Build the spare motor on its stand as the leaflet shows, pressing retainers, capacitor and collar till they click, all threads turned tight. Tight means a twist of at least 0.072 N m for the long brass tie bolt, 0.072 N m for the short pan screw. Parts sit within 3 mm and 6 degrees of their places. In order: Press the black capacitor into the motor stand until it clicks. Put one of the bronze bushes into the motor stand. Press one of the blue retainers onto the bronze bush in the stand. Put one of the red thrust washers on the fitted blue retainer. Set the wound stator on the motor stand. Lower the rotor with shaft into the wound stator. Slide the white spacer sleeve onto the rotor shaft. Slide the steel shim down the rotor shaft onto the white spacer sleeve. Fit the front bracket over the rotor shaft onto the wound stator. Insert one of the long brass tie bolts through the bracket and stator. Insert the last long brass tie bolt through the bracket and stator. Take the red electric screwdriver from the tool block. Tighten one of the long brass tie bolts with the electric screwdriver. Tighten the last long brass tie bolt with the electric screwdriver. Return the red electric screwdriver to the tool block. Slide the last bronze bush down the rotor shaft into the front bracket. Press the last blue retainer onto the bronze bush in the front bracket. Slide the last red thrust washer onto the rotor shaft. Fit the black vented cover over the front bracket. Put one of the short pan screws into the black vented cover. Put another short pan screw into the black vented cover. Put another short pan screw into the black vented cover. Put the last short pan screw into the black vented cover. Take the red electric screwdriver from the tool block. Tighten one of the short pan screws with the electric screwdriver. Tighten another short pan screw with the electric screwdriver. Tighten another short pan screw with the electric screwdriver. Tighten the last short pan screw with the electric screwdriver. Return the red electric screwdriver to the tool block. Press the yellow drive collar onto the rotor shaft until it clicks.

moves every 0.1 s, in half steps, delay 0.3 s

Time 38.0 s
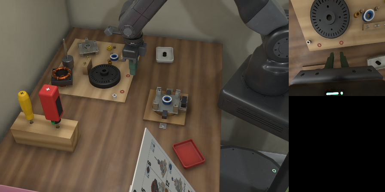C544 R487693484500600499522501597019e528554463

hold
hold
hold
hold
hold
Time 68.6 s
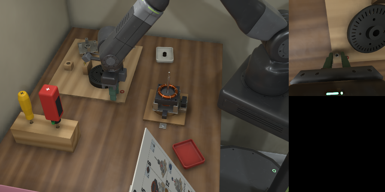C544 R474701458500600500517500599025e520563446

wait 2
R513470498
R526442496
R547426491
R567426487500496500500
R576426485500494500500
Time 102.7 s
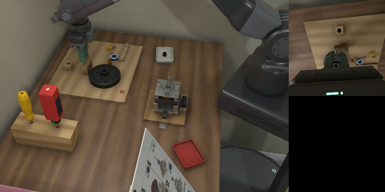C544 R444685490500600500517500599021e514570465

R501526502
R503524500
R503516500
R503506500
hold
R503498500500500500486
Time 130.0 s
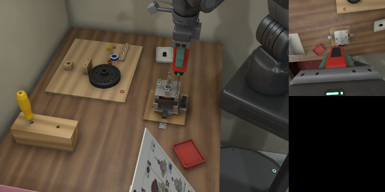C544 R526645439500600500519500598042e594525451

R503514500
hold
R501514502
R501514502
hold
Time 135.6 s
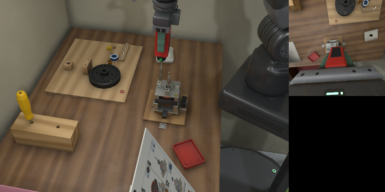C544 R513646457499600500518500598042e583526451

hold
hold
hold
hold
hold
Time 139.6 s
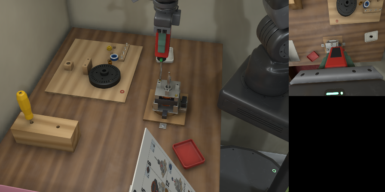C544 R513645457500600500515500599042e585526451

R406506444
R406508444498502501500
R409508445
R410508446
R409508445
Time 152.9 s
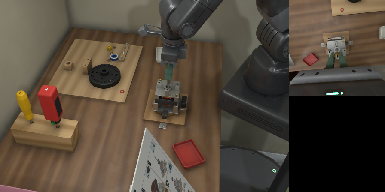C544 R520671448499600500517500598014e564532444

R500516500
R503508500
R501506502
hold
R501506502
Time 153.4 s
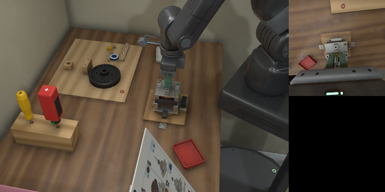C544 R520678448499600500517500598014e557535442

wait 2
R501500502
R501494502
hold
R500494500
hold
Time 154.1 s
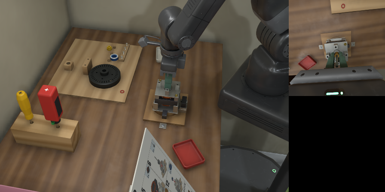C544 R520678448499600500517500598014e558535442

hold
R503502500499500498500
R503504500498500494500
R501506502
R501508502
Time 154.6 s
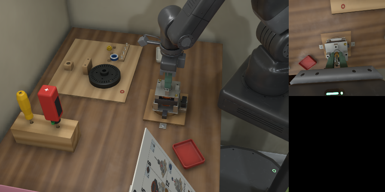C544 R520678448499600500517500598014e558535442

hold
hold
R501500502
R501494502
hold
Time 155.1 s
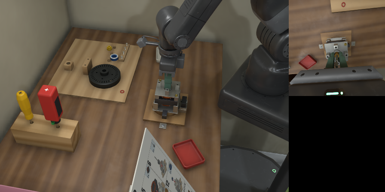C544 R520678448502600499517501598014e556535442

R503496500
hold
hold
R503502500
R503506500
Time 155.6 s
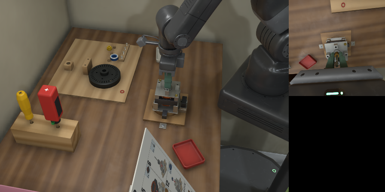C544 R520678448502600499517500598014e557535442

R501506502
R501506502
hold
hold
R501498502
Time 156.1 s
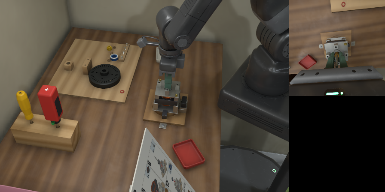C544 R520678448502600499517500598014e556535442

R501494502
R503492500
hold
hold
hold
R501504502
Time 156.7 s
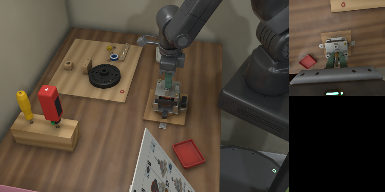C544 R520677448502600499517500598014e558535442

R501506502
R501508502
R503506500
hold
hold
R503498500
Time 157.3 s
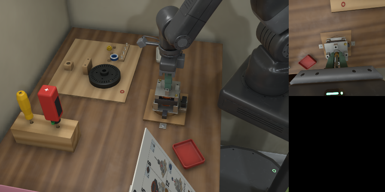C544 R520678448502600499517500598014e556535442

R503492500
hold
hold
R501498502
hold
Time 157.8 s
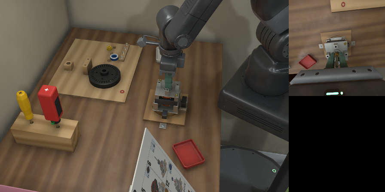C544 R520677448502600499517500598014e557535442

hold
R503502500
R503506500
R503508500
R503508500
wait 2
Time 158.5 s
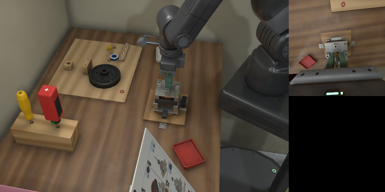C544 R520678448502600499517500598014e557535442

R503498500
R503492500
hold
R503494500
hold
hold
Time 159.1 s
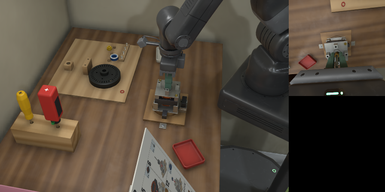C544 R520678448502600499517500598014e558535442

R501502502500500493500
R501504502499500491500
R500508500498500494500
R501508502
hold
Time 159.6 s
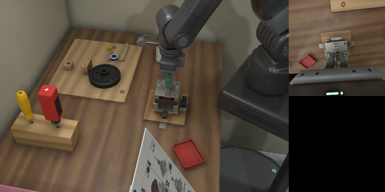C544 R520678448505600499517500598014e556535442

hold
R503496500
R503492500
R501490502
R501494502
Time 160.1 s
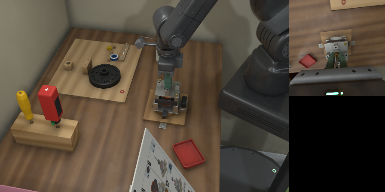C544 R520678448507600498518500598014e555536442

hold
hold
R502502499
R502506499
R503508500
R503508500
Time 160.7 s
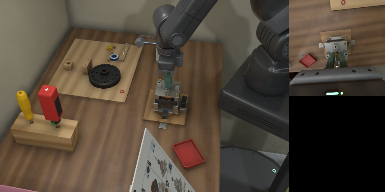C544 R520677448507600499517500598014e556535442

hold
hold
R503498500
R503492500
R503490500
hold
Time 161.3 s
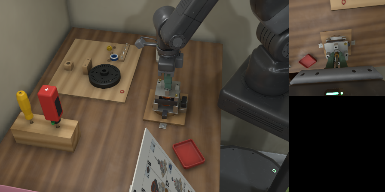C544 R520678448506600499517500598014e555536442

hold
hold
R501502502
R502506503
R502508503
R503506500
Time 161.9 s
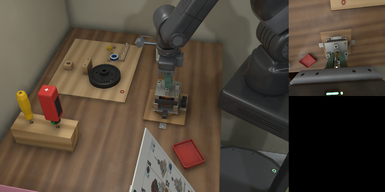C544 R520677448506600499517500598014e556535442

R503504500
hold
hold
R503496500
R503490500
hold
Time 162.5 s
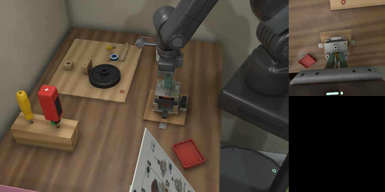C544 R520678448506600499517500598014e555536442

hold
hold
R503500500499500496500
R503504498500500493500
R503506498
R503508500500500497500
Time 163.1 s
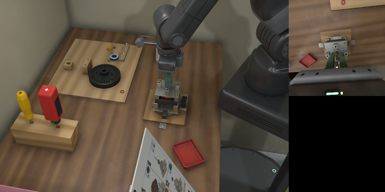C544 R520677448507600499517500598014e556536442

hold
R503504500499500498500
hold
hold
R503496500
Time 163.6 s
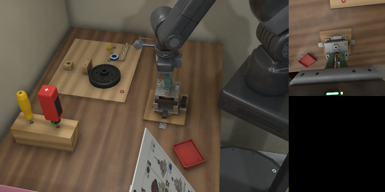C544 R520678448510600499517499598014e554537442

R503490500
R503490500
hold
hold
hold
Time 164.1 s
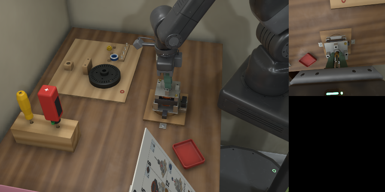C544 R520677448510599499517500598014e555536442

R501500502498500497500
R502504503498500494500
R502508503498500494500
R501508502
R501506502
hold
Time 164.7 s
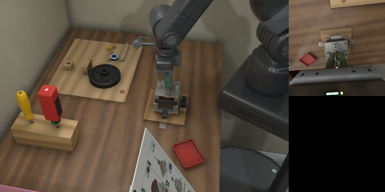C544 R520678448513599498517500598014e553537443

hold
R503494500
R503490500
R503490500
hold
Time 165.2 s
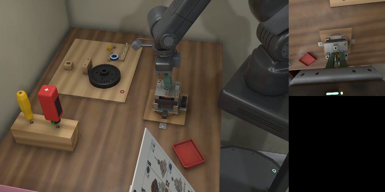C544 R520678448514599497517500598014e553537443

R501496502
hold
hold
hold
R504502502
R504506502
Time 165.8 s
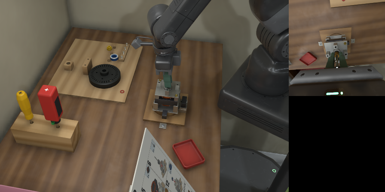C544 R520677448514599497517500599014e554536443

R504508502
R504508502
hold
hold
R503502500
hold
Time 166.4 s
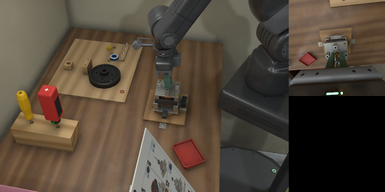C544 R520678448513599497517501599014e553537443

hold
R504496502
R504490502
R503490500
R503492500
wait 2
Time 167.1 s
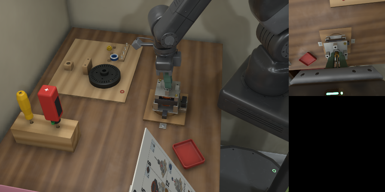C544 R520677448513599497517500598014e554536443

R502500499499500496500
R500502497500500493500
R500506500500500493500
R501508502
R503508500
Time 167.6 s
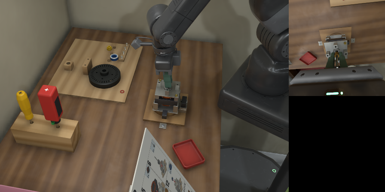C544 R520677448516599497517500598014e553537443

R503506500
hold
hold
R501496502
R501490502
R503490500
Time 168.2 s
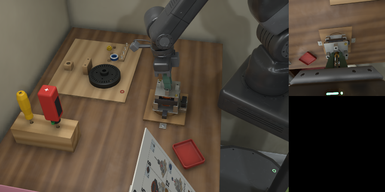C544 R520678448518598497517500598014e551538443

hold
hold
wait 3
R503496500
hold
hold
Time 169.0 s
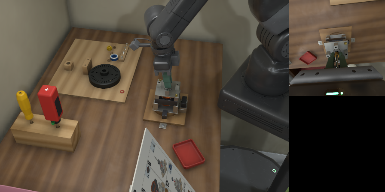C544 R520677448518598497517500599014e552537443

hold
R503498500500500503500
R503498500501500504500
R504498502500500507500
R504500502500500507500
R502500503501500504500
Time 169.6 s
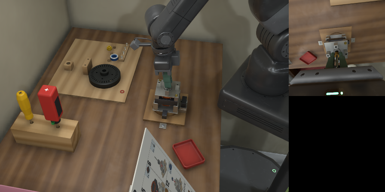C544 R520677448516599497517500599014e553537443

R501500502500500503500
hold
hold
R501502502
R501504502
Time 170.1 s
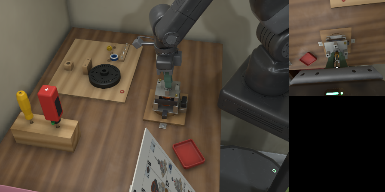C544 R520677448512599497517501599014e555536443

R501504502
R501504502
hold
hold
R500500500
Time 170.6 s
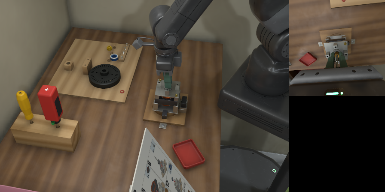C544 R520678448512599497517501599014e554537443

hold
R503502500
hold
hold
hold
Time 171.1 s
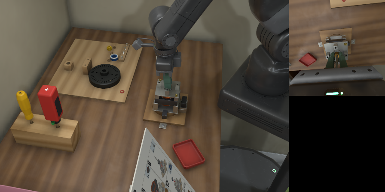C544 R520679448512599497517501599014e553537443

R503502500
R503506500500500500510
R503504500500500500508
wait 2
R501500502
hold
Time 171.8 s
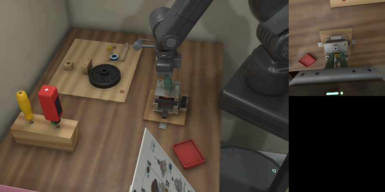C544 R520679448511599497517501599024e552537442

hold
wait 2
R501470502
R501438502
R503414500
R499408506500500500522
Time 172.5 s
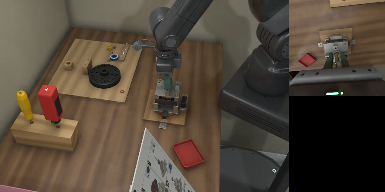C544 R520677448512599497517501599022e555536443

R485420523501500502500
R467446546
R452490564501500502500
R445530571501500504500
R445546574
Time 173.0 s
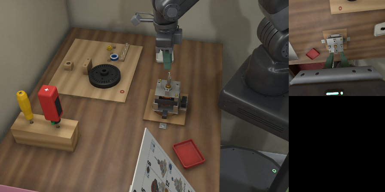C544 R516656453510599498517501598022e572529449

R445546574502500503500
R443546575
R445548574501500504500
R445548574502500506500
R445546574502500506500
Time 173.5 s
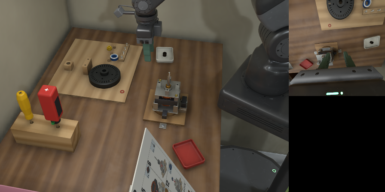C544 R501666473508600498517500598044e552537456

R444546572502500506500
R446546573
R446546573503500505500
R445546571502500506500
R445546571502500506500
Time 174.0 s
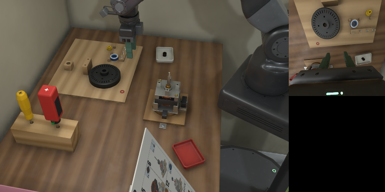C544 R485680493504600499518501598044e535549467

R449546569502502506500
R461542552
R476534535
R488520518
hold
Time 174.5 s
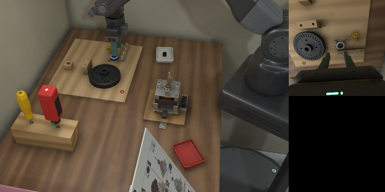C544 R471692511500600500518500598044e522564479

hold
hold
hold
hold
R502516499
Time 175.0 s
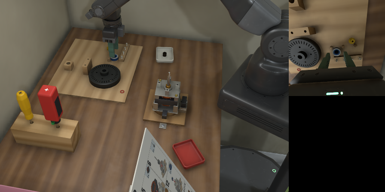C544 R469695514500600500518500598044e520566480

R502532499
R500530500
R502520499
hold
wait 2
R501498502500500500479
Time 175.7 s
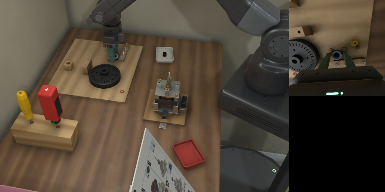C544 R469702514500600500518500598044e517571481

hold
hold
hold
hold
hold
